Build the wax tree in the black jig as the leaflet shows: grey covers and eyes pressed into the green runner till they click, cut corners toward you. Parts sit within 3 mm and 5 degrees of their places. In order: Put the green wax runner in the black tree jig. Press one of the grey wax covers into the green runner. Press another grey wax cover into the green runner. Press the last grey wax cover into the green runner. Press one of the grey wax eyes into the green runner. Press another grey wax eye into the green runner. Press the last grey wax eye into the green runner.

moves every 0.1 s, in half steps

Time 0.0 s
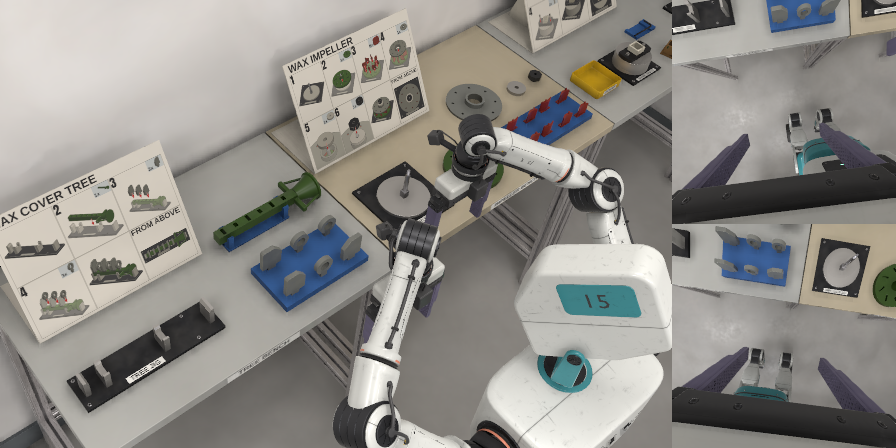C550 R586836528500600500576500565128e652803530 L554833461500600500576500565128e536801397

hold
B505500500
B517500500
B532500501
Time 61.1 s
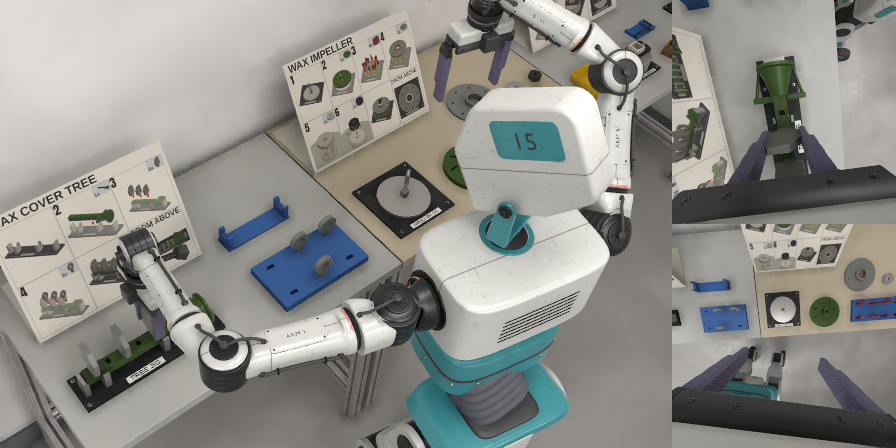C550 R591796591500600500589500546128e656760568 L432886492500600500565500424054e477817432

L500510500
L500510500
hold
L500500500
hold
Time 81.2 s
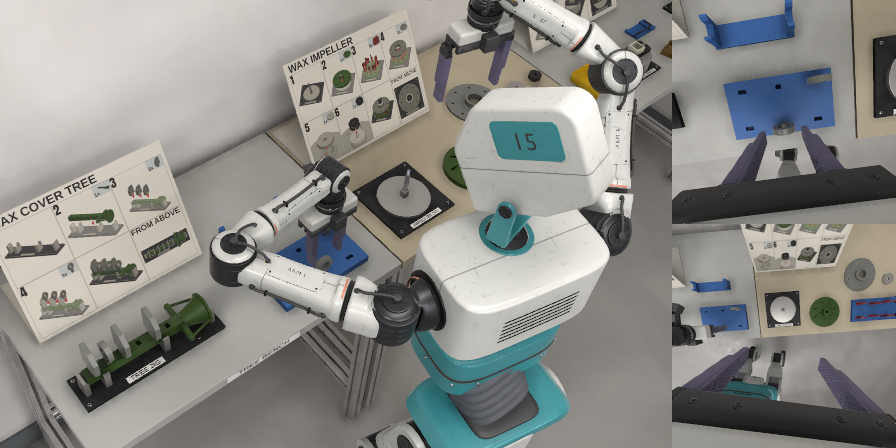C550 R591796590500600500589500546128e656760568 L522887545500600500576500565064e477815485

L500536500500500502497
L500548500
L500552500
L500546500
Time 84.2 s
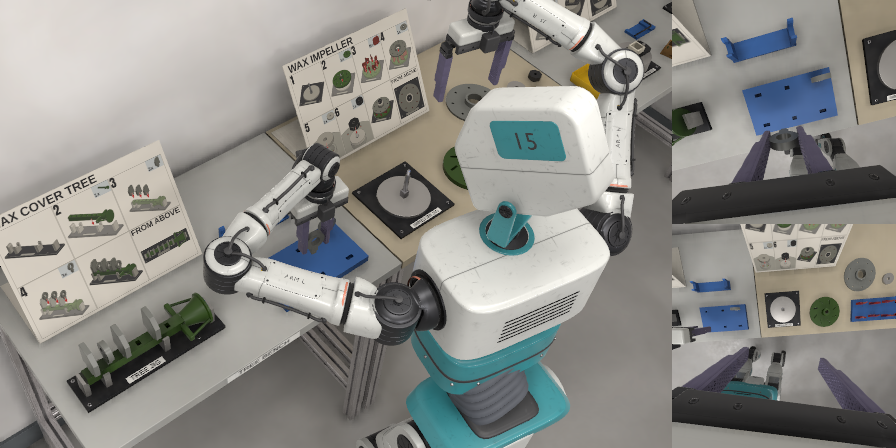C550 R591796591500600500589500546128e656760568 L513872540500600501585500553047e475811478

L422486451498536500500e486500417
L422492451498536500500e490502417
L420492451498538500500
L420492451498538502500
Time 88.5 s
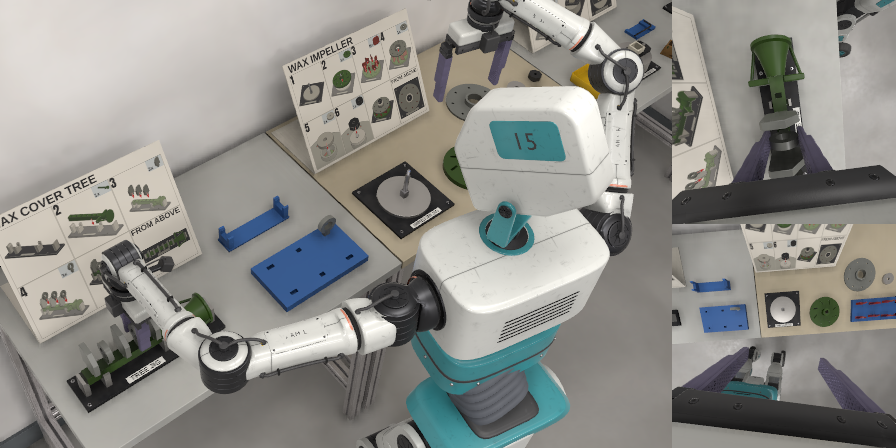C550 R591796591500600500589500546128e656760568 L425889486500600500565500424047e478818432

L500506500
L500508500
L500510500
L500510500
hold
L500506500
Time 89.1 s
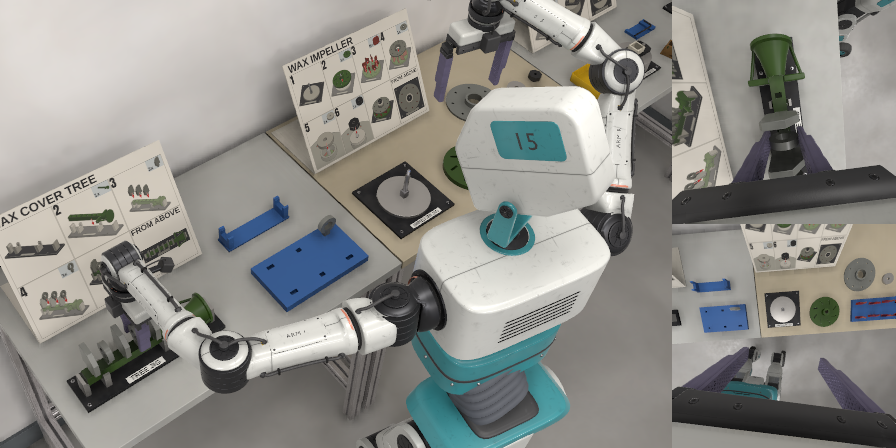C550 R591796590500600500589500546128e656760568 L425889486500600500565500424047e478818432

L500500500
L500496500
L500494500
hold
hold
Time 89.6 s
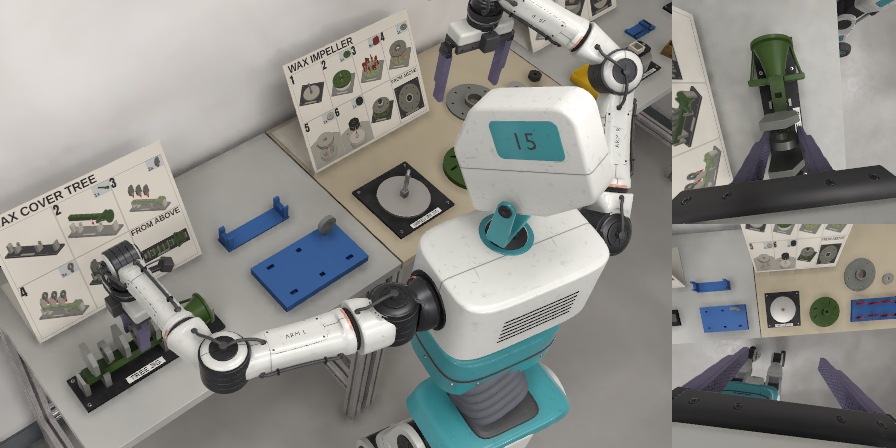C550 R591796591500600500589500546128e656760568 L425889486500600500565500424047e478818432

hold
L500498500
L500502500502500500516
L500502500
hold
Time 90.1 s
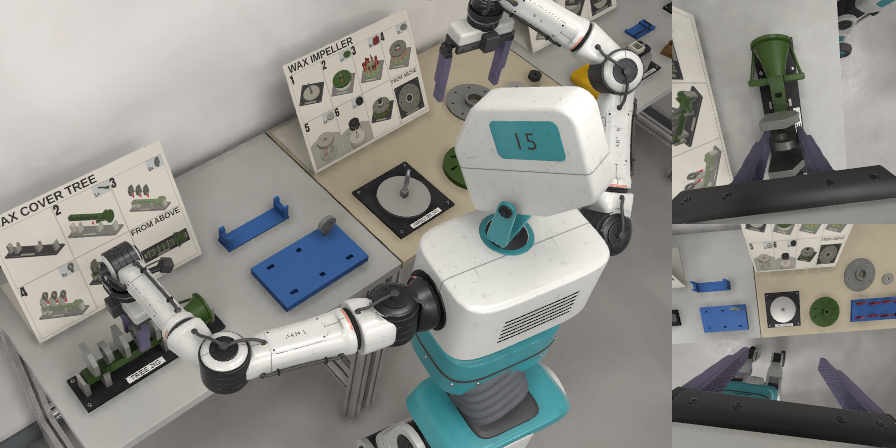C550 R591796591500600500589500546128e656760568 L425889486500600501565500424047e478818432

hold
hold
hold
L500480500
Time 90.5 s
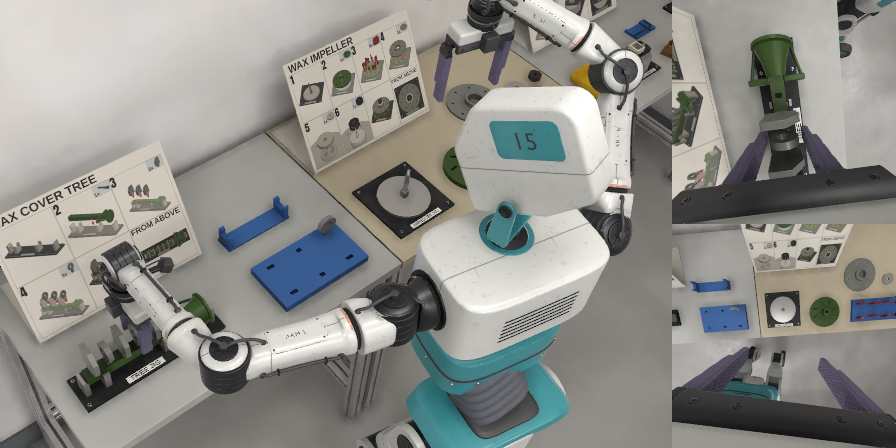C550 R591796591500600500589500546128e656760568 L425889486500600501565500424063e478818432

L500456500
L500430500500500500504
L505418503498498500500
L523424521498490500500
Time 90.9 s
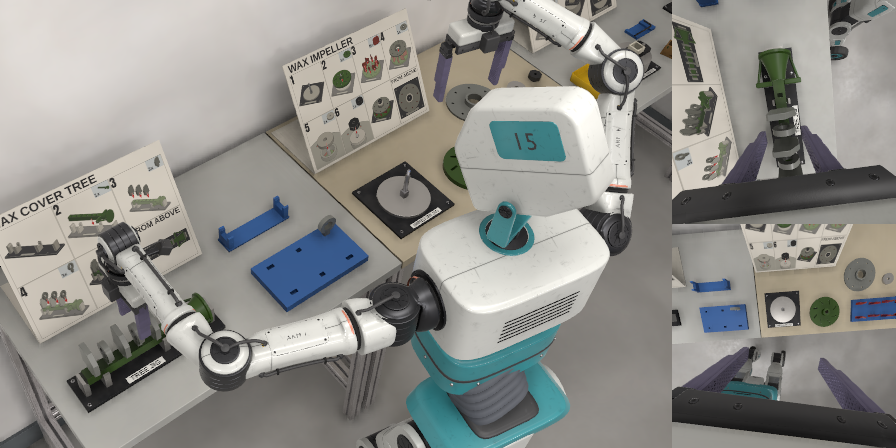C550 R591796590500600500589500546128e656760568 L426874487500600501566500425063e478817432

L544440540500480498500
L561468558500472498497
L573494568500466500500
L579506571500464500500
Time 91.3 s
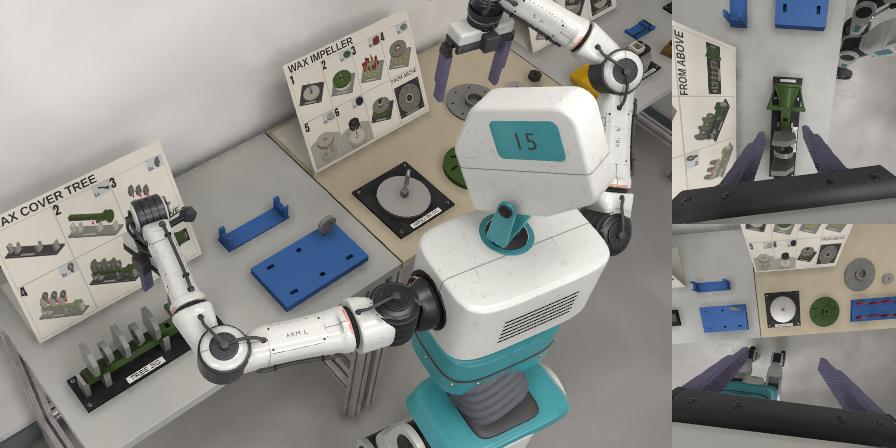C550 R591796591500600500589500546128e656760568 L440868499499600500581501441067e477816435

L579506573500464498500
L579506573500464498500
L579508571500464498500e490496540
Re504494499 L579508571500464498500e490494546
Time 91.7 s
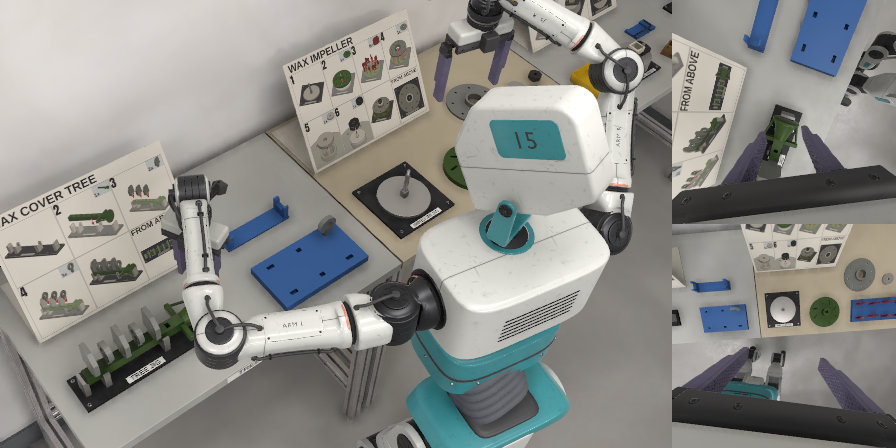C550 R591796591500600500589500546128e656759568 L457869515500600500594500465064e474817442

L579506571502464498500e491498552
L577506574502464498500e492500558
L577506574500464498500
L579506571500464500500
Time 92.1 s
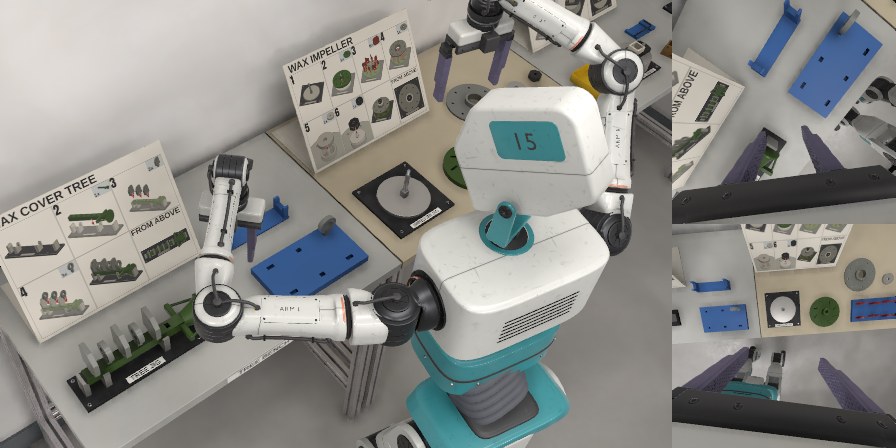C550 R591796590500600500589500546128e656760568 L472871529500600500599500488064e473816455

L579506571500464500500
L577506572502464500500
L577506572502464498500e510494579
L579506571502464498500
